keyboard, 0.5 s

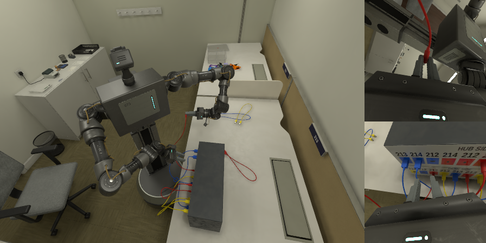R -79 949 611, 73 67 8, 11 -1 -99, 25. L -40 855 925, -100 -5 1, 4 -95 -32, 11. Base. Camera 1127, -6 71 70, 100 9 0

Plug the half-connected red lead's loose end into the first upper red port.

R> d3 r67 s7 k3 q30 l12 L> d5 r16 s92 k3 e10 l6 x11
